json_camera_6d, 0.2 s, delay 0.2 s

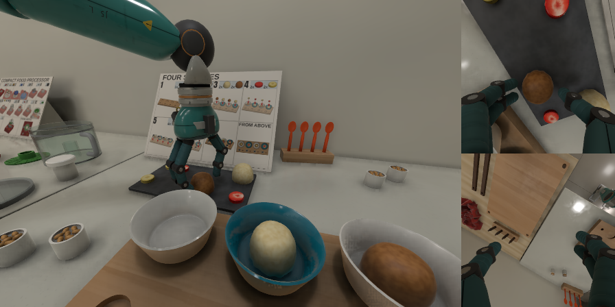R 528 -90 -114, 22 84 50, -94 31 -12, 112, tips 0 -65 145, 12 64 147, -12 63 147. L -60 49 350, 1 93 37, 71 -26 65, 60, tips 0 39 145, 12 -38 147, -12 -38 147. Base. Head 16 22. Camera 221, 0 -93 -37
{"right": {"position": [0.528, -0.090, -0.114], "rotation": [0.252, 0.444, -0.860, -0.943, 0.312, -0.115], "gripper": 0.112, "thumb": [0.000, -0.065, 0.145], "index": [0.012, 0.064, 0.147], "middle": [-0.012, 0.063, 0.147]}, "left": {"position": [-0.060, 0.049, 0.350], "rotation": [-0.700, -0.259, 0.665, 0.714, -0.264, 0.649], "gripper": 0.060, "thumb": [0.000, 0.039, 0.145], "index": [0.012, -0.038, 0.147], "middle": [-0.012, -0.038, 0.147]}, "base": [0.000, 0.000, 0.000], "head": [0.274, 0.384]}

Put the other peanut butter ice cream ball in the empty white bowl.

{"right": {"position": [0.528, -0.089, -0.113], "rotation": [0.252, 0.444, -0.860, -0.943, 0.312, -0.115], "gripper": 0.113, "thumb": [0.000, -0.065, 0.145], "index": [0.012, 0.064, 0.147], "middle": [-0.012, 0.064, 0.147]}, "left": {"position": [-0.060, 0.049, 0.350], "rotation": [-0.700, -0.259, 0.666, 0.714, -0.264, 0.648], "gripper": 0.046, "thumb": [0.000, 0.031, 0.145], "index": [0.012, -0.030, 0.147], "middle": [-0.012, -0.030, 0.147]}, "base": [0.000, 0.000, 0.000], "head": [0.273, 0.384]}
